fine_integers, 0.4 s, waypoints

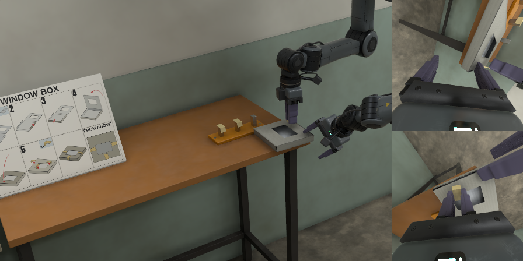R 382 -210 855, 0 0 -100, 34 94 0, 19. L 366 -106 798, 13 -74 -66, 11 -66 75, 86. Base. Camera 1454 1162 1709, -41 -79 -45, -86 50 -9
38226,-20987,85469,-5350,-30947,33,1875,36611,-10577,79843,22914,1946,874,8621,0,0,0

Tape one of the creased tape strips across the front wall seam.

36853,-19036,84952,-1855,-31326,-29,1492,36534,-10503,79663,22991,1953,851,8572,-6,0,-3
